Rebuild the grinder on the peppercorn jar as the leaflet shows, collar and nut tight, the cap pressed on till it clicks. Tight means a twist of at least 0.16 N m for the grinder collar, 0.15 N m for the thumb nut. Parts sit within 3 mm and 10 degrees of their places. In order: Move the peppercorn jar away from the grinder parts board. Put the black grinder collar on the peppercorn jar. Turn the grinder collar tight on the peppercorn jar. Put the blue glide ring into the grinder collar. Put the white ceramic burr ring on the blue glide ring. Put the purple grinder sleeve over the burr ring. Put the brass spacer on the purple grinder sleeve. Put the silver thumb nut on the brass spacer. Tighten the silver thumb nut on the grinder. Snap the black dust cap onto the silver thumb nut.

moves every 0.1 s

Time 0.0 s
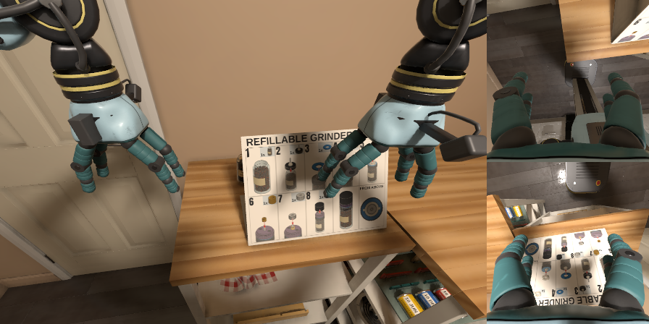C537 R549553306500600500400500501112t519434631i519566631m481566631r481434631e604512254 L456554309500600500600500499112t519566631i519434631m481434631r481566631e396515263 E500537

R500500499 L500500499
R500498499 L500498499
R500493499e500493501 L500493499e500493501
R500486499e500486501 L500486499e500486500
R500478498e500478501 L500478498e500478500
R500472498e499474500 L500472498e501474500
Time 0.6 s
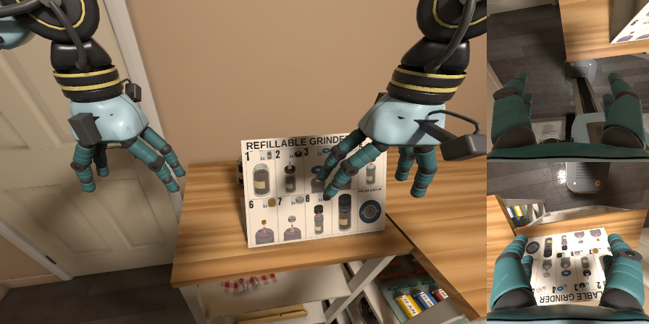C537 R549553306500600500400500501112t519434631i519566631m481566631r481434631e604512254 L456553309500600500600500499112t519566631i519434631m481434631r481566631e397515263 E500537

R500467498e498471500 L500467498e502472501
R500467499e498471500 L500467499e502472501
R500470499e498472501 L500470499e501473501
R500473499e499473501 L500473499e501474501
R500474499e500474501 L500474499e500474500
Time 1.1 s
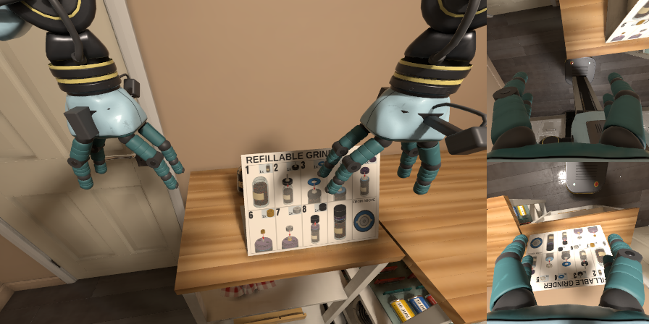C537 R549551306500600500400500501112t519434631i519566631m481566631r481434631e604511254 L456552309500600500600500499112t519566631i519434631m481434631r481566631e397514263 E500537

R500474499e500474501 L500474499e500474500
R500474499e500474501 L500474499e500474500
R500475498e500474501 L500475499e500474501
R500475498e500474501 L500474499e500474501
R500474499e500473501 L500474498e500474501
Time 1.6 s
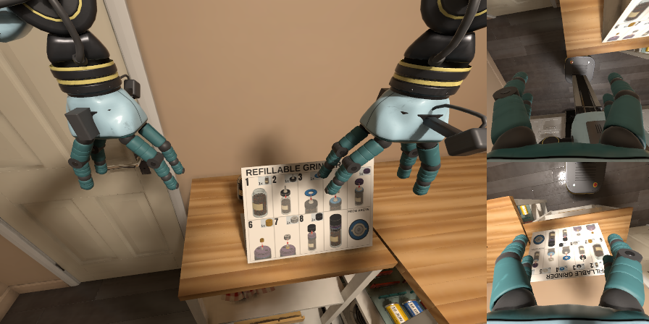C537 R549552306500600500400500501112t519434631i519566631m481566631r481434631e604512254 L456552309500600500600500499112t519566631i519434631m481434631r481566631e397514263 E500537

R500472499e499473501 L500472498e500473500
R499474499e499473501 L500474498e500474500
R499479498e501475501 L500479499e499475501
R500486498e501482501 L500486499e499482501
hold
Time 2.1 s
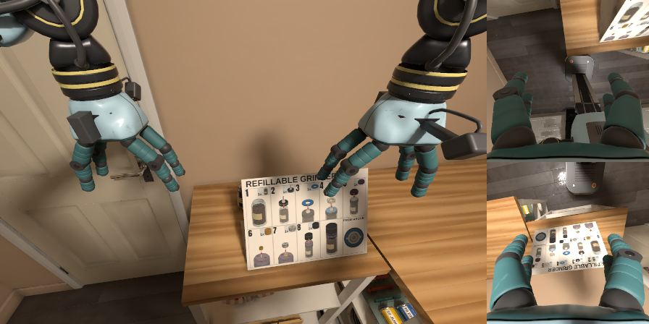C537 R549553306500600500400500501112t519434631i519566631m481566631r481434631e604512254 L456553309500600500600500499112t519566631i519434631m481434631r481566631e397515263 E500537

hold
R500499499
hold
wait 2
R502498499
R507496501501501501500
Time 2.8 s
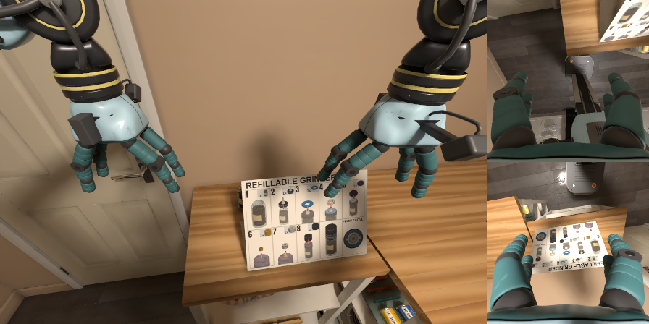C537 R550553306500600500400500501112t519434631i519566631m481566631r481434631e604512254 L456554309500600500600500499112t519566631i519434631m481434631r481566631e397515263 E500537

R516492503502503502500e507503491
R527488504504504504500e511505484
R538485505505506505500e515507478
R548483504506507507500e519512474
R556482503506507509500e522518471
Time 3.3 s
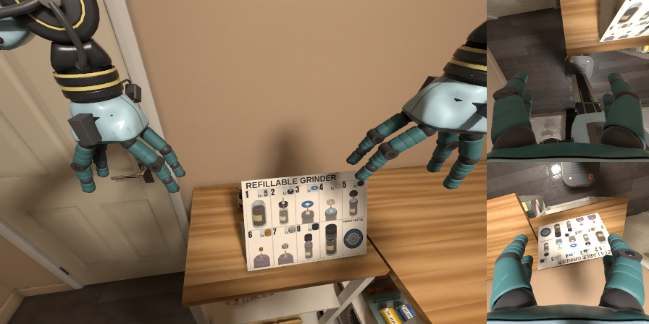C537 R564548308492599506401491508112t519434631i519566631m481566631r481434631e610515247 L456554309500600500600500499112t519566631i519434631m481434631r481566631e396515263 E500537

R564484500507506512500e524525469
R568489497507505514500e525532469
R570497495507503516500e526539471
R567506494507501518500e525547477
R561517495507497519500e522551485
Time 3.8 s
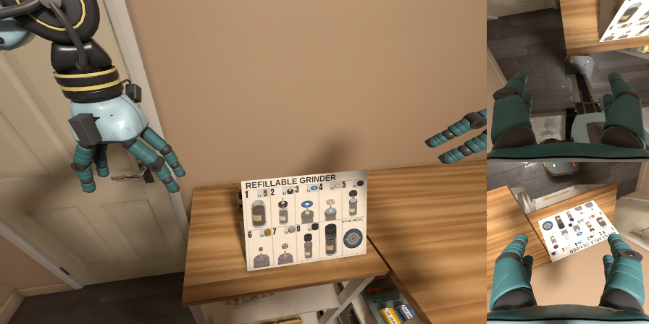C537 R592545308468593518407466511112t519434631i519566631m481566631r481434631e621531234 L456554309500600500600500499112t519566631i519434631m481434631r481566631e396515263 E500537

R549527500507492520500e518555495
R534535507507486519500e514557509
R516540515507480518500e509555524
R497541523507475515500e503550536 Le501499500
R479538530507470512500e497543548
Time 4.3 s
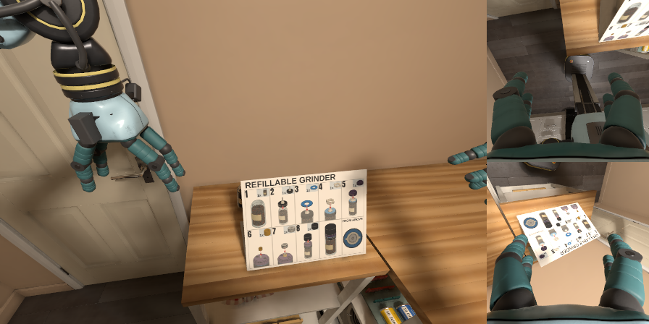C537 R602560313439578515421441483112t519434631i519566631m481566631r481434631e626555238 L455553309500600500600500499112t519566631i519434631m481434631r481566631e396515263 E500537

R463530535508467508500e490531558
R450521538509463503500e482519565
R444516542513461498500e477504564
R444514545518459492500e472491563
R448512545522459487500e469479556 L498500498e501500501
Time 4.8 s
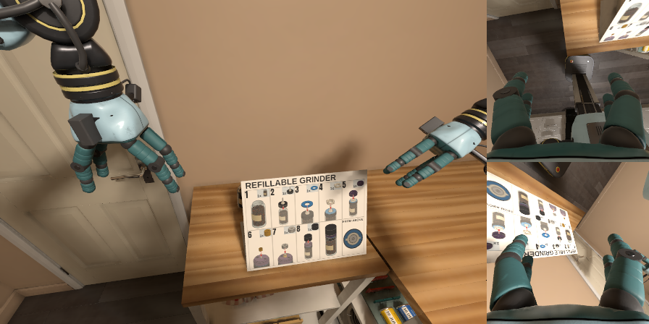C537 R582570331437577490446448434112t519434631i519566631m481566631r481434631e619562264 L455554309500600500600500499112t519566631i519434631m481434631r481566631e396515262 E500537

R455507542523460483500e467470549 Le500501501
R463501537522462480500e466464541
R472494532520465478500e466460532
R481489528519468477500e467459526
R489484524516472477500e469460517
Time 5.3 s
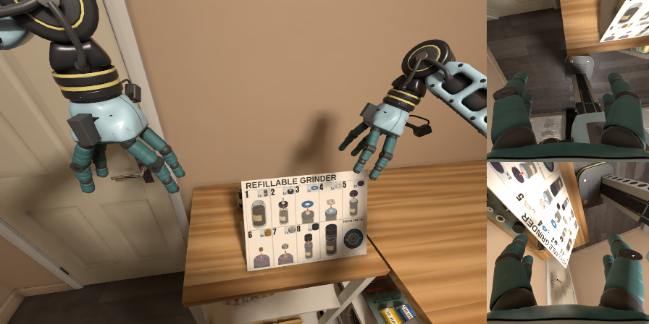C537 R569570346469595489483483403112t519434631i519566631m481566631r481434631e605547282 L456554308500600500600500499112t519566631i519434631m481434631r481566631e396515262 E500537

R495481519514476478500e472464513
R500480515512481480500e477468507
R503481512509485483500e480474504
R504484508507490486500e485480502
R503488505504493491500e488487502
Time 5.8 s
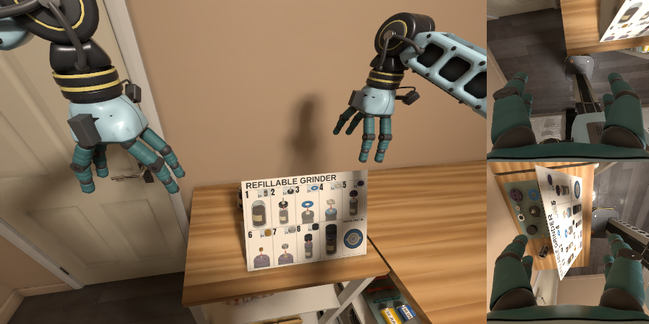C537 R570562353497600498506499400112t519434631i519566631m481566631r481434631e595534285 L456554309500600500600500499112t519566631i519434631m481434631r481566631e396515262 E500537

R502493502503497495500
R501497500
hold
R500500498500500500500
hold
hold
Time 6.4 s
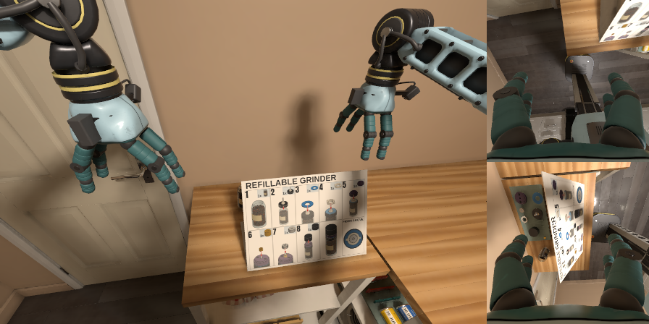C537 R570561353500600500508500400112t519434631i519566631m481566631r481434631e594532285 L456554309500600500600500499112t519566631i519434631m481434631r481566631e396515262 E500537

R499496498e498497501 L500496499e501497501
R500489498e498490501 L500489499e501489501
R500480498e498481501 L500480498e501481501
R500474498e498476502 L500474498e501476501
R500473498e498474502 L500473498e501474501
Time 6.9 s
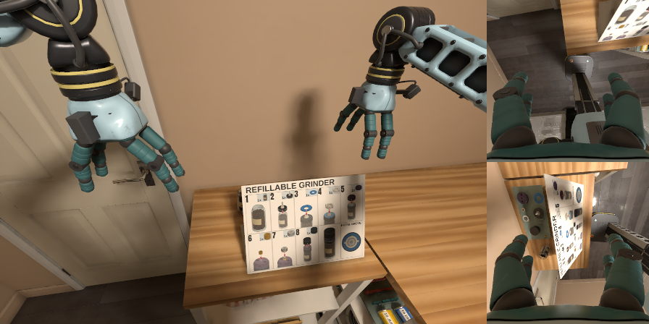C537 R570561353500600500508500400112t519434631i519566631m481566631r481434631e594533285 L456553308500600500600500500112t519566631i519434631m481434631r481566631e396516262 E500537

R500477499e499477502 L499478499e500477502
R500486499 L499487499
hold
hold
hold
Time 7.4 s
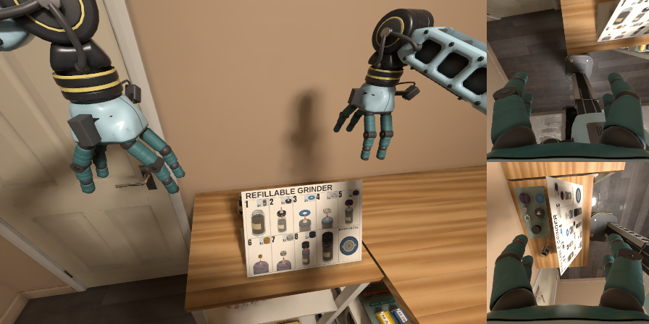C537 R570561353500600500508500400112t519434631i519566631m481566631r481434631e594532285 L455554309500600500600500499112t519566631i519434631m481434631r481566631e396515262 E500537

hold
hold
L500499498 B500499502
B500496508
B499491517
B498485526
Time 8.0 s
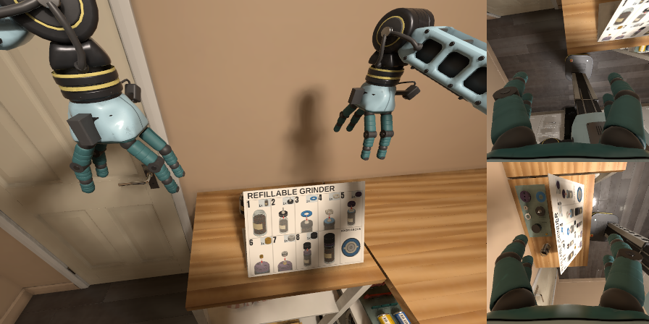C537 R571561353500600500508500400112t519434631i519566631m481566631r481434631e595532285 L456554309500600500600500499112t519566631i519434631m481434631r481566631e397515262 E500537

B498480536
B499476545
B499472553
B498467560
B498464566
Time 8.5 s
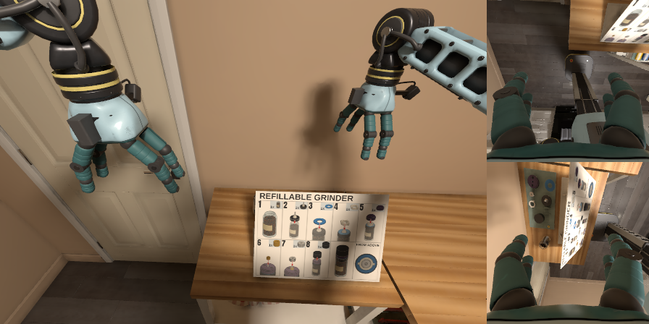C537 R570561353500600500508500400112t519434631i519566631m481566631r481434631e595532285 L456554309500600500600500499112t519566631i519434631m481434631r481566631e397515262 E500537

B498461571
B498459576
B498457580
B499456582
B499455582
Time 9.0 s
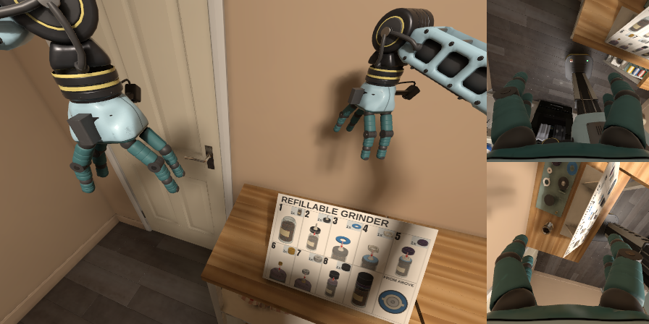C537 R570561354500600500508500400112t519434631i519566631m481566631r481434631e594533286 L455554309500600500600500499112t519566631i519434631m481434631r481566631e396515263 E500537

B498455582
B498456581
B499458579
B499460575
B498462570
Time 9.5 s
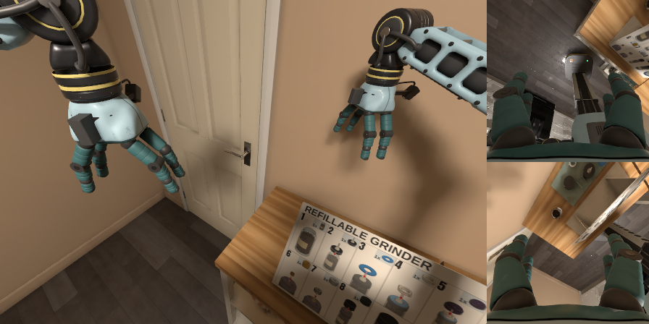C537 R570561354500600500508500400112t519434631i519566631m481566631r481434631e594532286 L455554309500600500600500499112t519566631i519434631m481434631r481566631e396515263 E500537

B498465564
B498469557
B498473550
B498477542
B499482533
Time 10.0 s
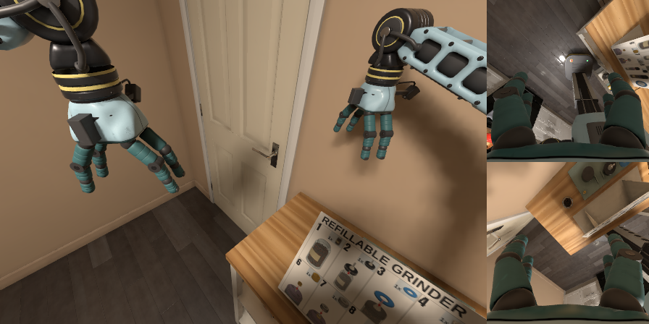C537 R570561353500600500508500400112t519434631i519566631m481566631r481434631e594532285 L455554309500600500600500499112t519566631i519434631m481434631r481566631e396515263 E500537

B499488524
B499493514
hold
hold
hold
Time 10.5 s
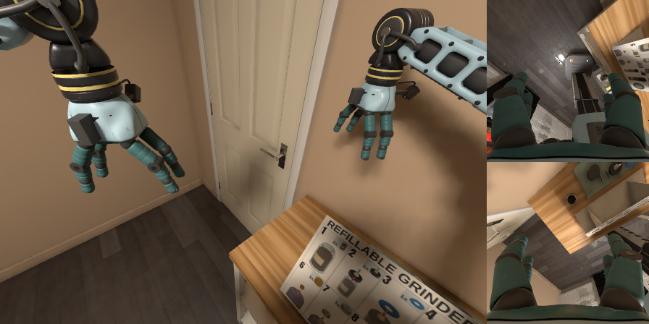C537 R570561353500600500508500400112t519434631i519566631m481566631r481434631e594532285 L455554309500600500600500499112t519566631i519434631m481434631r481566631e396515262 E500537

hold
hold
hold
E488507
E462522
